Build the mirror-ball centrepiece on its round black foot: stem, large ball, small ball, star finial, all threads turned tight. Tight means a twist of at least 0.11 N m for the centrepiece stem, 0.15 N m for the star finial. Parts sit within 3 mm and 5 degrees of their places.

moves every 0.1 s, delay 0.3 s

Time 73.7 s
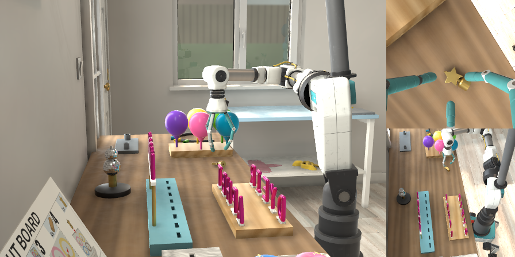C511 R525600699500600500552500414055t500466699i529517699m471517699e606530737

R501529499t500503500i495497499m505497499
R501525499t500501500i499499500m501499500
R500516499i498498500m503499500
R501508499t500503499i496497499m504498499
Rt500500501i499500500m501500500
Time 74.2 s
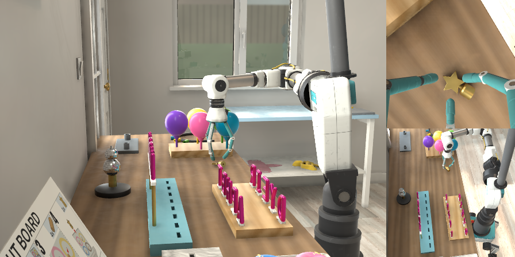C511 R525610698500600500552500414045t500470699i525514699m475514699e605531737

Rt500503500i496498499m504498499
Rt500500501i503502501m497502501
hold
Ri499499501m501499501
Ri499499501m501499501
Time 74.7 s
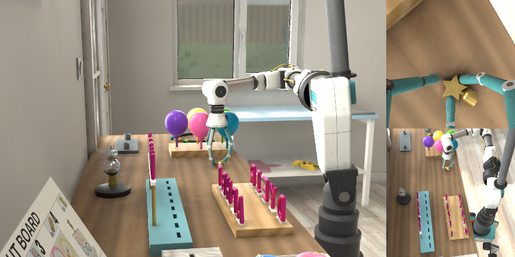C511 R525615699500600500552500414038t500472699i521512699m479512699e605532737

hold
Ri498499501m501499501
Ri498499501
hold
Ri498499500m502499500
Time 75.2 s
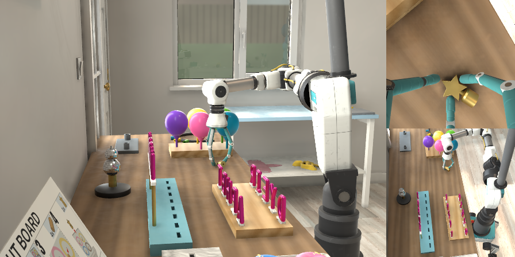C511 R525615699500600500552500414038t500473699i521512700m479512700e605532737

Ri497499500m502499500
Ri497498500m502499500
Ri497498500m502499500
Ri497498499m503499500
Ri496498499
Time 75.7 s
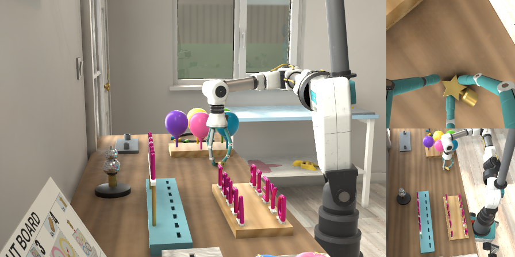C511 R525615699500600500552500414033t500473699i518510701m481511701e605532737

Ri496499499
hold
R501498498i497500499
R502494497i498501500m502499500
R503490495
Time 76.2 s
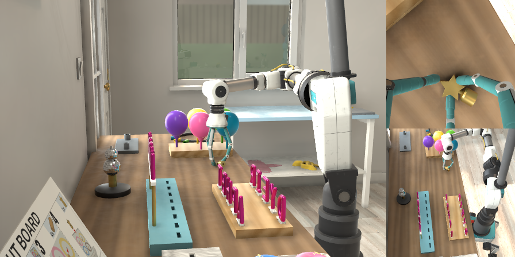C511 R525615699500600500552500414031t500473699i516508701m482510701e605532737

R504487493m502499499
R504486492i498499499
R504485492
R505485492
R505485492
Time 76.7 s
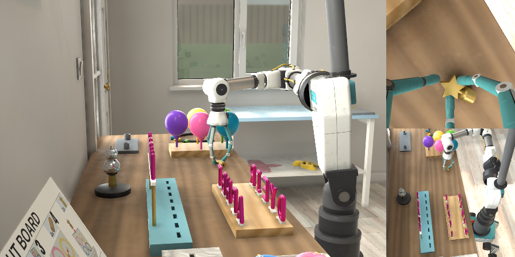C511 R526612697500600500552500414032t500473699i516509701m482510701e605532737

R505486493
R503489495
hold
R501496498
hold
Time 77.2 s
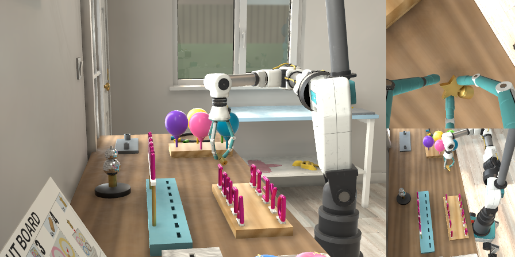C511 R528607695500600500552500414031t500473699i516509700m481509701e606531737

hold
hold
hold
Ri499500500m501500500
R501498499
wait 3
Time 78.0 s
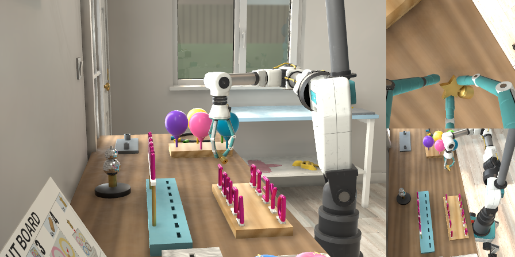C511 R528606694500600500552500414031t500473699i516509700m481509701e606531737

R501498498
hold
hold
hold
R497498500506500504500
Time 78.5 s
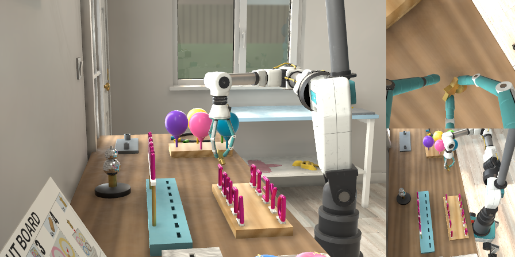C511 R528606694500600500552500414032t500473699i516509701m481510701e606531737

R494498502512500507500
R489498503518500512500
R487498504522500514500
R486499504524500516500
R486500504524500516500
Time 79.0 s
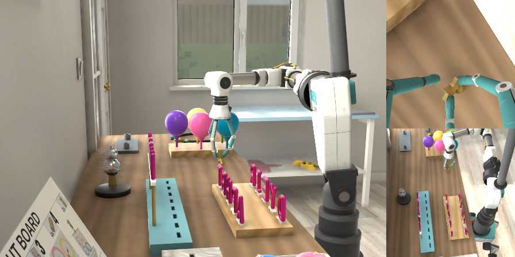C511 R527605695497600505552506414032t500473699i516509701m481510701e605531737

R487501502520500514500
R490502501516500511500
R494504500
R498506500505500503500e493497499
hold
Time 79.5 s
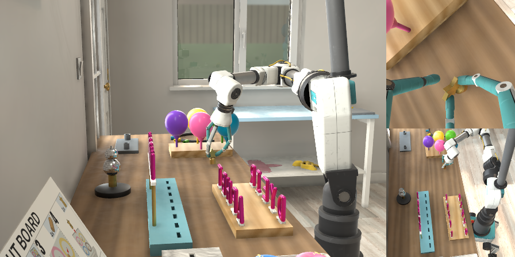C511 R520605699477591535547542422032t500473700i516509701m481510701e598528736

hold
hold
hold
hold
R500499501495500497500i499500500m501500500
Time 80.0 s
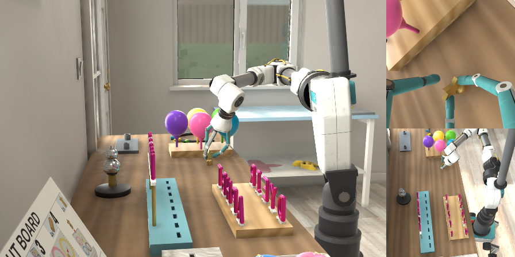C511 R518607700472586543544551426032t500473700i516509701m481510701e593526735

R499499502489500493500i501500500m500500501
R497498505482500489500t500499500m499501500
R496498506478500486500t500498500i502501500m498501500
R495498506476500485500t500497500i502502500m498501499
R496499506476500485500t500494500i507505499m493504499
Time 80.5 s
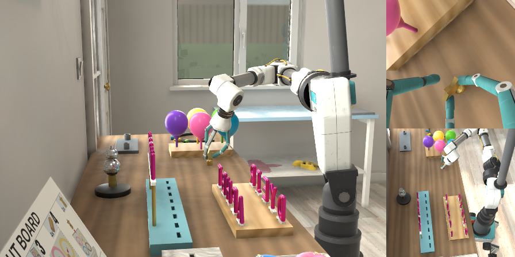C511 R518607700475589539545546424032t500473700i516509701m481510701e595526736

R496504503479500488500t500494500i509506499m493505499
R498509500484500491500t500497500m495504499
R501516497490500494500t500501500i503502500
R502518495t500504500
R503514495
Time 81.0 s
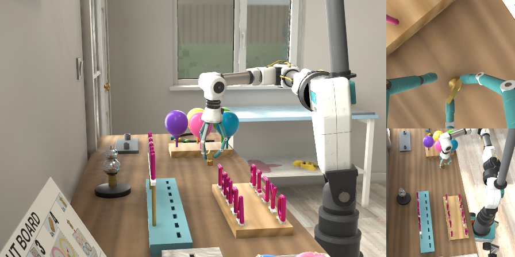C511 R517609701495599509551510415046t500466700i523513700m475514700e599529736

R502507496m501500500
hold
hold
hold
R501499499t500503500i497498500m503498500
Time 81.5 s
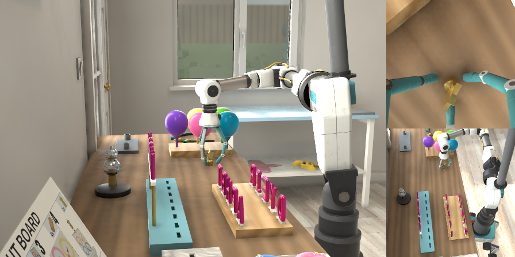C511 R518615699500600500551500414049t500469700i526515700m473515700e598530736

Rt500509500i492495500m508495500
Rt500512500i489494500m511494500
Rt500512500i489494500m511494500
Rt500503499i496498499m504498499
Rt500507498i491495497m508495497
Rt500510497i487492495m512493495
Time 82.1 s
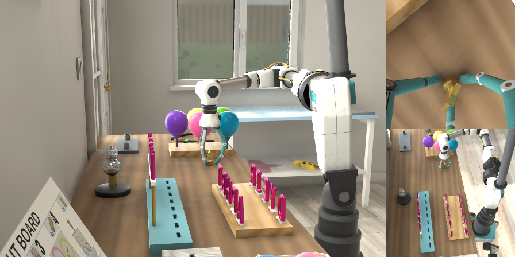C511 R518615699500600500551500414031t500478700i519511700m481511700e598530736

hold
R500496498500499500500
R496482494500493500500t500508497
R489467488500484500500
R477458475500467500500e471480495
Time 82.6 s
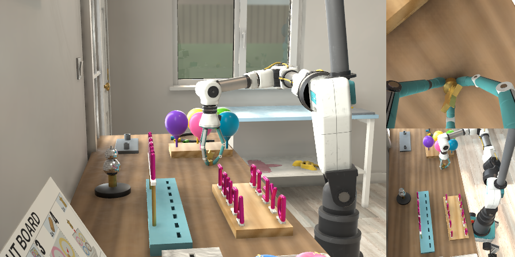C511 R518615699500600500551500414020t500484699i514509699m486508699e598530736

R466459463500452500500e456473488
R457465455500440500500e444469484
R454472452500435500500
R452475451500433500500
R453477450500432501500
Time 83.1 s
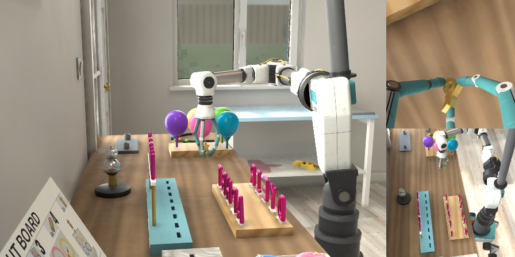C511 R512604693500600500575500434020t500484698i514509699m486508699e590524735

R453478450499432501500e445485470
R453478450499432501500e446487467
R453478450499432501500e447489464
R453478450500432501500e448493461
R453479450500432501500e452494459
